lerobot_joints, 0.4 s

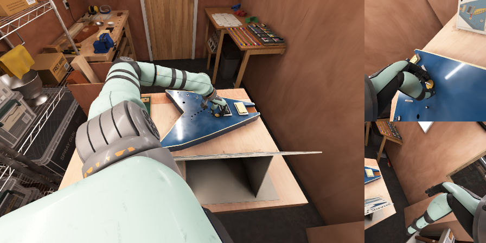R joints 147 41 -86 88 -103 109 -138, 340 37 574, 0 0 -100, 100 0 0, 81, tips 13 -10 103, 18 89 104, 3 90 105. L joints 20 80 -40 93 96 -39 0, 438 442 58, -2 0 -100, -93 36 2, 22, tips 12 -22 104, 20 -57 105, 5 -56 105. Torso joints 434. Base. Head 60 49. Camera 31 71 604, 33 57 -75, 87 -50 0
{"right_j1.pos": 146.9, "right_j2.pos": 41.4, "right_j3.pos": -85.8, "right_j4.pos": 88.0, "right_j5.pos": -102.6, "right_j6.pos": 108.7, "right_j7.pos": -137.6, "right_grip.pos": 100, "right_thumb_x.pos": 12.6, "right_thumb_y.pos": -10.3, "right_thumb_z.pos": 103.3, "right_index_x.pos": 17.8, "right_index_y.pos": 89.0, "right_index_z.pos": 104.3, "right_middle_x.pos": 3.4, "right_middle_y.pos": 89.6, "right_middle_z.pos": 105.3, "left_j1.pos": 19.6, "left_j2.pos": 79.9, "left_j3.pos": -39.8, "left_j4.pos": 92.8, "left_j5.pos": 96.1, "left_j6.pos": -39.4, "left_j7.pos": 0.4, "left_grip.pos": 28, "left_thumb_x.pos": 12.3, "left_thumb_y.pos": -21.8, "left_thumb_z.pos": 104.2, "left_index_x.pos": 19.9, "left_index_y.pos": -56.9, "left_index_z.pos": 105.3, "left_middle_x.pos": 5.2, "left_middle_y.pos": -56.4, "left_middle_z.pos": 104.9, "t1.pos": 434.5, "forward.pos": 0.0, "left.pos": 0.0, "turn_left.pos": 0.0, "pan.pos": 60.3, "tilt.pos": 48.7}

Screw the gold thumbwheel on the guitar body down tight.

{"right_j1.pos": 146.7, "right_j2.pos": 41.5, "right_j3.pos": -85.7, "right_j4.pos": 88.3, "right_j5.pos": -102.7, "right_j6.pos": 108.6, "right_j7.pos": -137.3, "right_grip.pos": 100, "right_thumb_x.pos": 12.6, "right_thumb_y.pos": -10.3, "right_thumb_z.pos": 103.3, "right_index_x.pos": 17.8, "right_index_y.pos": 89.0, "right_index_z.pos": 104.3, "right_middle_x.pos": 3.4, "right_middle_y.pos": 89.6, "right_middle_z.pos": 105.3, "left_j1.pos": 13.0, "left_j2.pos": 71.1, "left_j3.pos": -28.6, "left_j4.pos": 104.1, "left_j5.pos": 55.8, "left_j6.pos": -67.9, "left_j7.pos": 78.1, "left_grip.pos": 28, "left_thumb_x.pos": 12.4, "left_thumb_y.pos": -21.6, "left_thumb_z.pos": 104.2, "left_index_x.pos": 19.8, "left_index_y.pos": -57.0, "left_index_z.pos": 105.2, "left_middle_x.pos": 5.3, "left_middle_y.pos": -56.1, "left_middle_z.pos": 105.0, "t1.pos": 435.7, "forward.pos": 0.0, "left.pos": 0.0, "turn_left.pos": 0.0, "pan.pos": 60.1, "tilt.pos": 48.6}
